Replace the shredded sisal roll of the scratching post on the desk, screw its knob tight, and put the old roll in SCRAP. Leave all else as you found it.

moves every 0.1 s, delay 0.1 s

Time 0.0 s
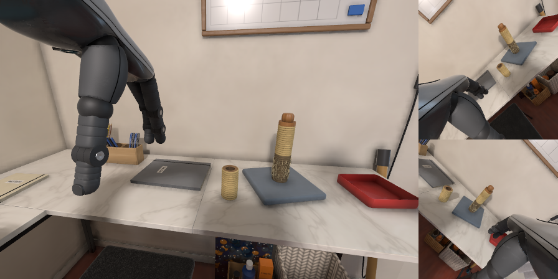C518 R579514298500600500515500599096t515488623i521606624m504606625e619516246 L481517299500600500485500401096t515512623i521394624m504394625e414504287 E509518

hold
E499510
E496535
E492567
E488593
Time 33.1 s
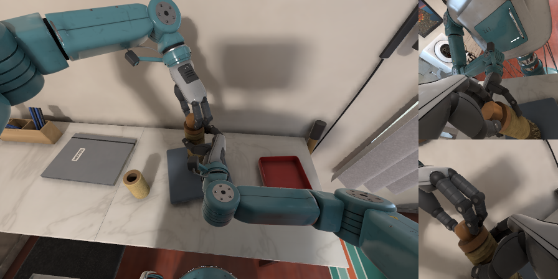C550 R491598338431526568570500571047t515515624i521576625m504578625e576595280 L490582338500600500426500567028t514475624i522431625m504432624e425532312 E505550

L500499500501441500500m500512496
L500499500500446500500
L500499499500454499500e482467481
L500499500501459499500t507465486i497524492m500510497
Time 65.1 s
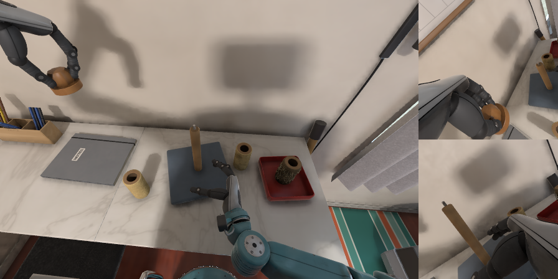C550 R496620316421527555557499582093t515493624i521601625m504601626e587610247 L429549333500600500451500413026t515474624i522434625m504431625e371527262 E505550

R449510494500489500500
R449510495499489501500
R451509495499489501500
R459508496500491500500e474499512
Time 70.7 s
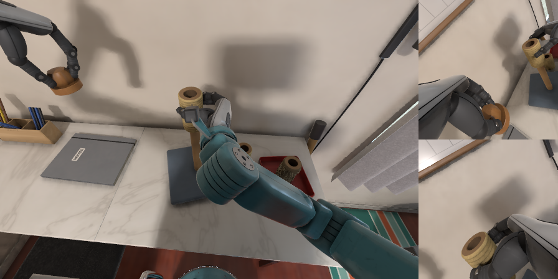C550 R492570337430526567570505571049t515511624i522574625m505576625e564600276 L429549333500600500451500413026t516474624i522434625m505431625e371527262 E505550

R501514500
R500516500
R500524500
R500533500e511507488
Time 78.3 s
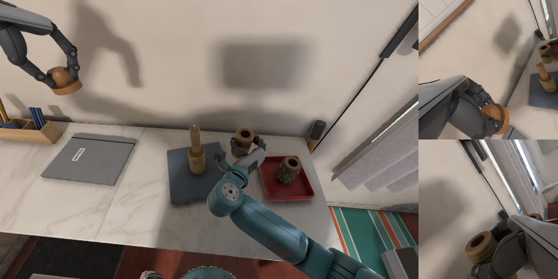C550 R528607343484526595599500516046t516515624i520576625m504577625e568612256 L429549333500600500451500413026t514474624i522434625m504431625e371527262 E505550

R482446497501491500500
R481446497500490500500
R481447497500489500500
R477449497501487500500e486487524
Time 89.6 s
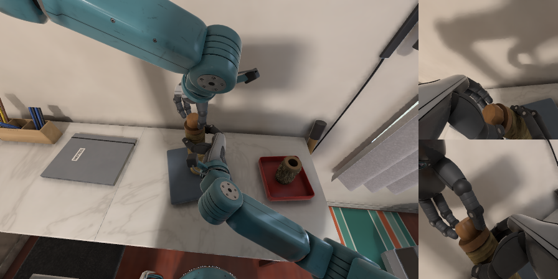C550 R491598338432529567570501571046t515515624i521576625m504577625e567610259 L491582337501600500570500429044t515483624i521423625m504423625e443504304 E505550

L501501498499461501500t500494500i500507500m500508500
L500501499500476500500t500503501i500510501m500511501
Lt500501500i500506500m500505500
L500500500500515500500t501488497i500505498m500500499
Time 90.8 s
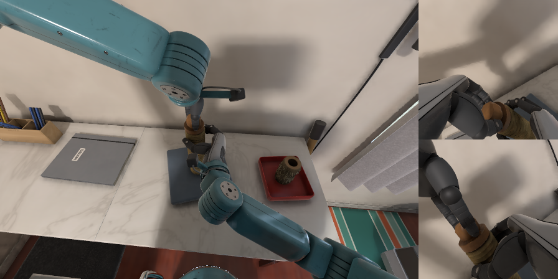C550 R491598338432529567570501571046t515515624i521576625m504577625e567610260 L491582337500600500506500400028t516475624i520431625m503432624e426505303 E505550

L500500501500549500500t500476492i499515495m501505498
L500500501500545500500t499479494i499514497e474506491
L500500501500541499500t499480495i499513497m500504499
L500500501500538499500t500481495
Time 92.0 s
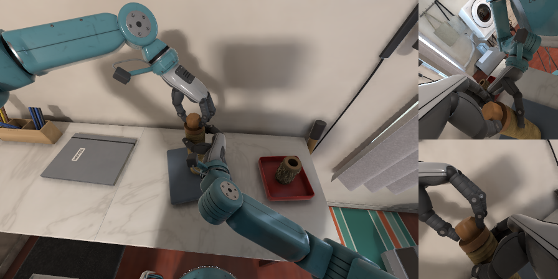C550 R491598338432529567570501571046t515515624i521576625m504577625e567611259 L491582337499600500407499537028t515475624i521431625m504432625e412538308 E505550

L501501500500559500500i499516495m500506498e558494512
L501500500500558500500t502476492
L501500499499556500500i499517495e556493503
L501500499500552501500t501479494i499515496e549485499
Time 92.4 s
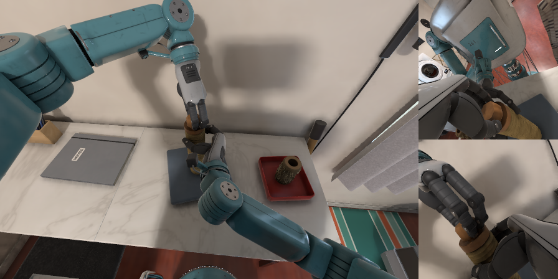C550 R491598338432529567570501571046t515515624i521575625m504577625e567611259 L491582337500600501467500594028t515475624i522431625m504432624e436538314 E505550

L501500499500535501500t501491498i500506499m500502500e531482496
L500500499500515501500t500501500i500499500m500499500
Lm500498500
L500500500500501500500t500501500i500498500m500497500
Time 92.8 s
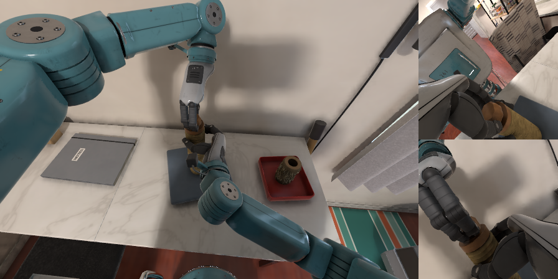C550 R491598338432529567570501571046t515515624i521575625m504577625e567611259 L491582337500600500517500599030t515476624i522431625m504432625e449532313 E505550

Lt500501500i500497500m500497500
Lt500504500i500495500m500495500
Lt500507500i500494500m500494500
Lt500506500i500496500
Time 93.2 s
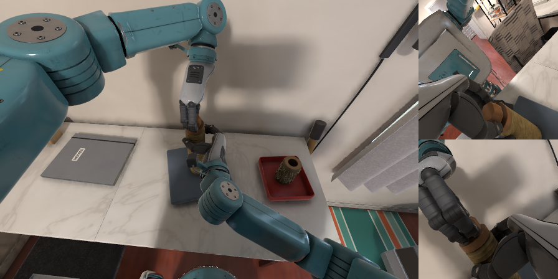C550 R491598338432529567570501571046t515515624i521575625m504577625e567611259 L491582337500600500518500598036t515479624i522427625m504428625e449532313 E505550

Lt500503500
L500500500500491500500
L500501500500468500500
L499501500500448500500e453501501
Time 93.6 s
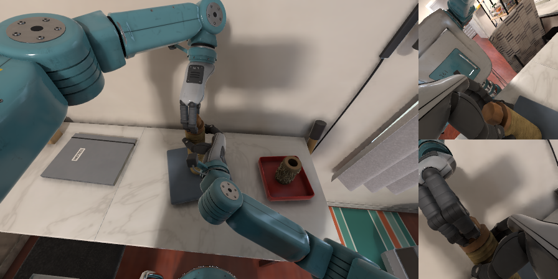C550 R491598338432529567570501571046t515515624i521575625m504577625e567611259 L491582337500600500513500599046t515484624i522423625m504423625e448533313 E505550

L499500500500440500500
L500499500500438500500e439494492
L500499500500438499500
L500499500500439499500e444487481
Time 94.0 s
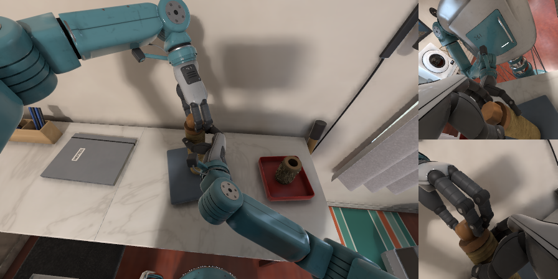C550 R491598338432529567570501571046t515515624i521575625m504577625e567611259 L491582337499600501437499578046t515484624i522423625m504423625e427532312 E505550

L500499500500442499500
L500499500500445498500e466472479
L500499499501453498500
L500498499501460499500
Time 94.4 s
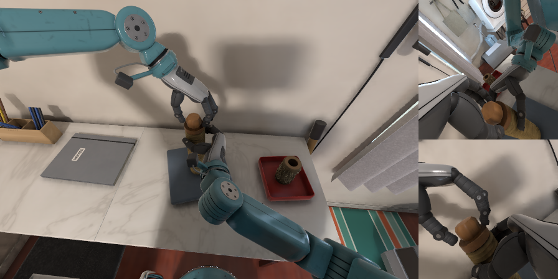C550 R491598338432529567570501571046t515515624i521575625m504577625e567611259 L491583337499600500400499503046t515484624i522423625m504423625e408524304 E505550

L501500499500464499500e509455485
L501499500500467499500
L499499500500469500500
L499499499500471500500e519473491
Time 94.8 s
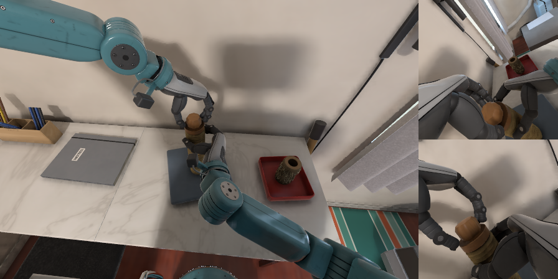C550 R491598338432529567570501571046t515515624i521575625m504577625e567611259 L491582337500600500413500451046t515484624i522423625m504423625e410506297 E505550

L500500499500471500500e508495500
L501501500500466500500e502511509
L501500501500456500500e509518516
L501499501500447499500
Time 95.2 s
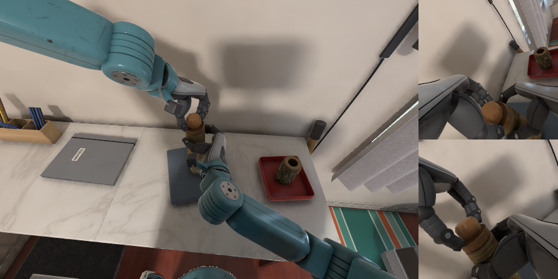C550 R491598338432529567570501571046t515515624i521575625m504577625e567611259 L491582337499600500443499418046t515484624i522423625m504423625e415501297 E505550

L501499501501442499500
L501499500501439500500e557492508
L501500500500438501500e554504511
L500500500500439501500t501497500i499503500m500502500
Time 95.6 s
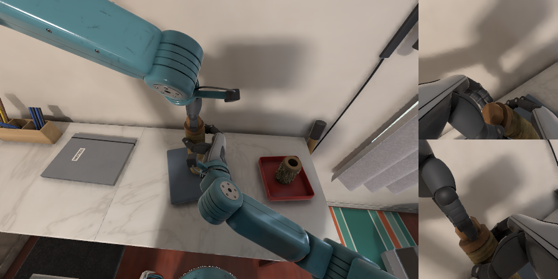C550 R491598338432529567570501571046t515515624i521575625m504577625e567611259 L491582337501600500521500402046t515484624i522423625m504423625e431502302 E505550

L500501499499439500500t501493500m500501500
L501501498500443500500t500499500i499500500m500500501
L501501498500454501500t500496500i500504500m500504500
L501501499500468501500t500492500i500509500m500510500
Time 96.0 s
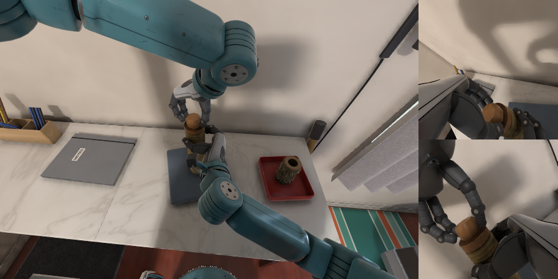C550 R491598338432529567570501571046t515515624i521575625m504577625e567611259 L491582337501600500589500454040t515479624i521425625m504424625e449508306 E505550

L500500500499484500500t500489500i500511500m500512500
L500500500499502500500t500496500i500502500m500501500
L500500500500527500500t502483495i500508497m500501498e487488496
L500501500500548500500t503473491i500515495m501503497
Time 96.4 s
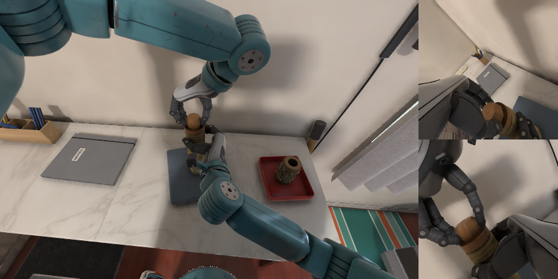C550 R491598338432529567570501571046t515515624i521575625m504577625e567611259 L491582337500600500598500479030t515477625i521431626m504432626e453511307 E505550

L499500500500557500500t502481494i500512496m501503498
L499499501500559500500t502478493i499514496m501504499e456488495
L499499501500559500500t502473490i499518494m500506498
L500499501500558499500t503469489i499520494m500507498e446500493
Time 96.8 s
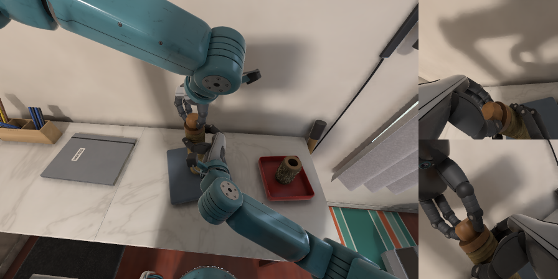C550 R491598338432529567570501571046t515515624i521575625m504577625e567611259 L491582337500600500556500417029t515475624i521431625m504431624e439505305 E505550

L500499501500558499500
L500499501500557500500t503468488i499522493m500510497e447511490
L500499501500553500500t503469489m500509498
L500500501500548499500t503472490i499520494m501508498e468508490
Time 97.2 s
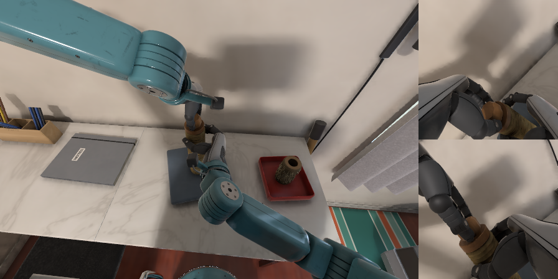C550 R491598338432529567570501571046t515515624i521575625m504577625e567611259 L491582337499600499475499403028t515474624i521431625m504432624e418507302 E505550

L500500501500543499500t502474491i499518495m501506498
L500500501500538499500t502477493i499516496m501505499
L501500501500536499500t502479494i500514497m500505499e485525503
L501500501500537500500t501481495i500513497m500504499e487544510
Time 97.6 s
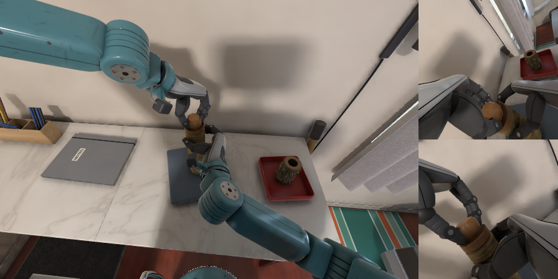C550 R491598338432529567570501571046t515515624i521575625m504577625e567611259 L491583337500600500422500437028t515474624i521431625m504432624e407512299 E505550

L501500500500540500500t501482495i500512497m500503499e493553513
L500500500500542500500t501483495i499510497e503552514
L500500500500547500500t501485496m501502499
L500500500499553501500t501484496
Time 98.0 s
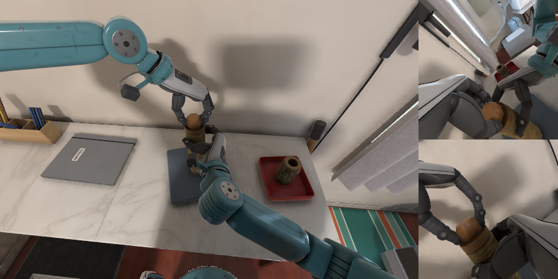C550 R491598338432529567570501571046t515515624i521575625m504577625e567611259 L491582337500600500401500489028t515475624i521431625m504432625e404531304 E505550

L501500500499558501500t501481495i499514497m501504499
L501500500500559500500t501478493i499516495m500506498
L500500499500559500500t501476492i499517495e557500515
L500500499500559501500t501477493
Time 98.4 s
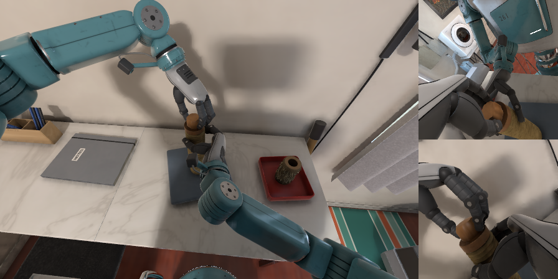C550 R491598338432529567570501571046t515515624i521575625m504577625e567611259 L491582337501600500423500564028t516474624i521430625m504432625e421540311 E505550

L501500499500557502500e559493505
L501500499500554502500e553488500
L500500499500545501500t501486496i500510497m500503499e540482497
L500500499500525501500t500497500i500502500m500501500
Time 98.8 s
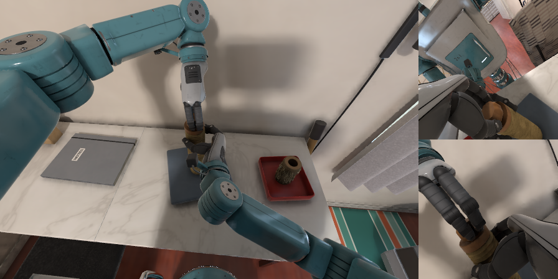C550 R491598338432529567570501571046t515515624i521575625m504577625e567611259 L491582337501600500495500600028t515474624i521431625m504432624e444536314 E505550

L500500499501509502500t500501500i500499500m500499500
Lt500501500i500498500m500498500
Lt500501500i500498500m500497500
Lt500502500i500497500m500497500
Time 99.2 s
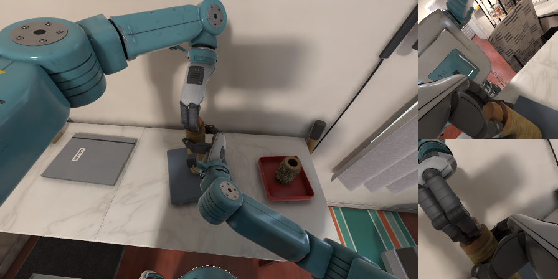C550 R491598338432529567570501571046t515515624i521575625m504577625e567611259 L491583337500600500518500598032t515477624i521429625m504431625e449534313 E505550

L500500500500500500500t500507500i500494500m500493500
Lt500507499i500495500
Lt500505500
L500500500500498500500m501498501
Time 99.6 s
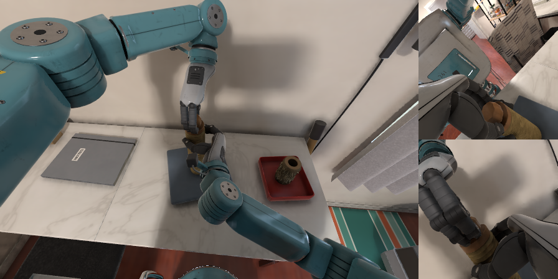C550 R491598338432529567570501571046t515515624i521575625m504577625e567611259 L491583337500600500518500598043t515482624i521424625m504425625e449534313 E505550

L500500500500480500500e484499501
L500500500500456500500
L499499501500442500500t500499500e445498498
L499499500500439500500
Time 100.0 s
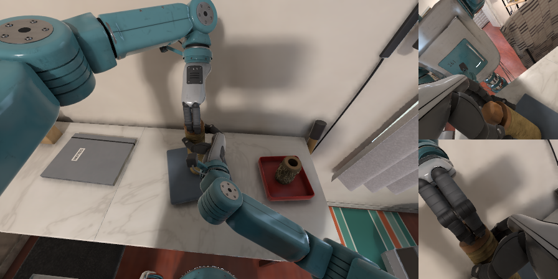C550 R491598338432529567570501571046t515515624i521575625m504577625e567611259 L491582337500600501488499599046t515484624i521423625m504423626e442533314 E505550

L499499499500438499500e436493488
L500499500500438499500
L500499500500440499500e450483480
L500499500500443499500
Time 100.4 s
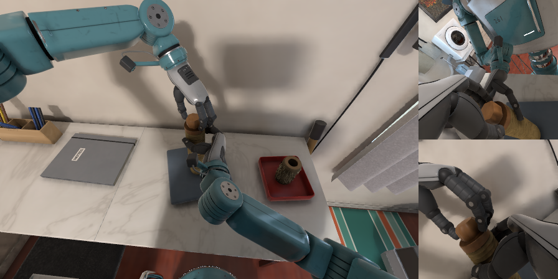C550 R491598338432529567570501571046t515515624i521575625m504577625e567611259 L491583337498600501415498552045t515483624i521423625m505423626e417530309 E505550

L500499499500449498500e474470479
L500499499500457498500
L501499499500462499500e500461485
Rt503540488i500475494m500484495 L501499500500465499500e514452485
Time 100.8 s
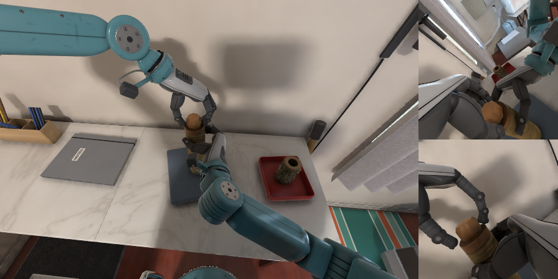C550 R491598338432529567570501571046t515515624i521575625m504577625e567611259 L491583337499600500402499480045t515483624i521423625m505423626e406519301 E505550

L500499499500467499500e520455486
L499500499500469500500e515473491
L500501499500470500500e508494500
L501500501500468500500e503508507
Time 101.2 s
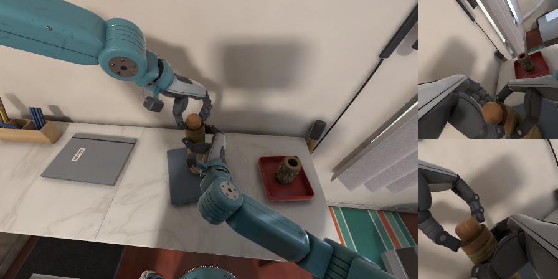C550 R491598338432529567570501571046t515515624i522575625m504577625e567611259 L491582337500600500423499437045t515483624i521423625m505423626e412502296 E505550

L501499501500458500500e508514513
L501499501501449500500
L501499501501443500500
L501499500501440500500
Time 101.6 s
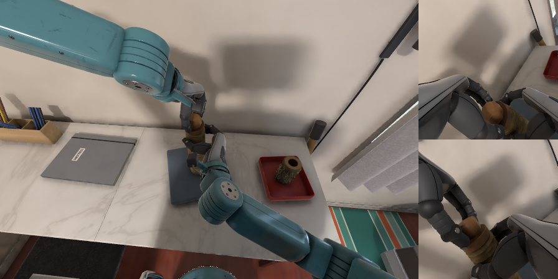C550 R491598338432529567570501571046t515515624i522575625m504577625e567611259 L491583337500600499471499404045t515483624i521423625m505423626e417505301 E505550

L500500499500438500500
L500501499500438500500t500498500i500502500m500503500e550510511
L501501499500439501500t500496500m500502500
L501501499499440501500t500488498i500507499m500504499
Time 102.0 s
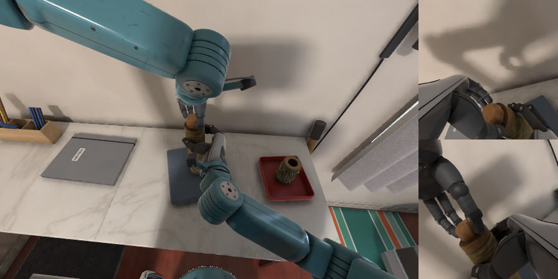C550 R491598338432529567570501571046t515515624i522575625m504577625e567611259 L491582337501600500556500417045t515483624i521423625m505423626e438506305 E505550

L501500499499450501500t500497500i500503500m500504500
L500500499500464500500t500494500i500508500m500509500
L499501499500480500500t500503501i500510501m500511501
L500501499500495500500t501488498i500507499m500502499
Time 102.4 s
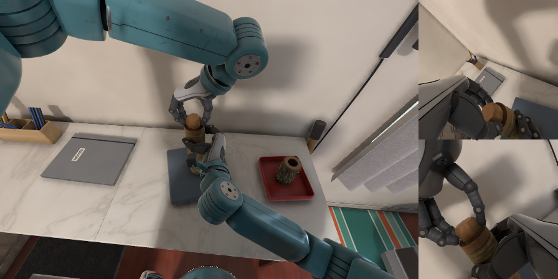C550 R491598338432529567570501571046t515515624i522575625m504577625e567611259 L491582337500600500597500476034t515478624i521428625m505429625e451512308 E505550

L501501500500520500500t503472491i499513495m500504496e493491497
L501501500500544500500t504466488i499516494m500505496
L500500500500556500500t503473491i499515495m500506497
L499499501500558500500t504467488i500523493m500511497e458487495
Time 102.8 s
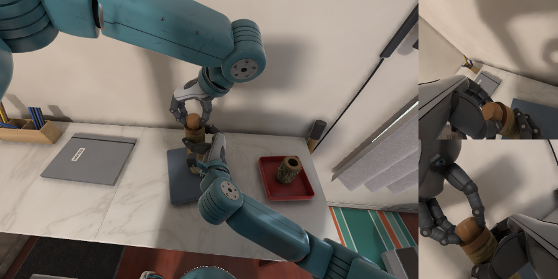C550 R491598338431528567570501571046t515515624i522575625m504577625e567611259 L491582337500600500588500453028t515474624i521430625m504431624e448510307 E505550

L499499501500558500500t503468488
L500499501500559500500t503469488i499521493m501509497
L500500501500559500500t503472490i498518494m501506498e445504491
L500500501500558500500t503476493i498515496m501505499
